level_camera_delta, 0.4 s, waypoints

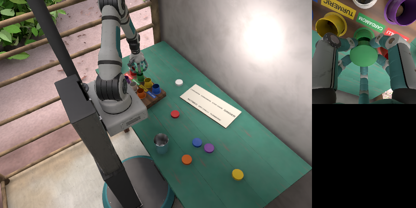R -203 993 1169, 0 100 0, -20 0 98, 49, tips 0 -32 146, 30 -10 146, 19 26 146, -20 27 146, -32 -10 146. Base. Camera 1123, -6 76 65, 100 9 0

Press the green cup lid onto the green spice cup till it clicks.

R500510500500500500486t500516493i479506489m487480490r513481490l522507489 B500500500
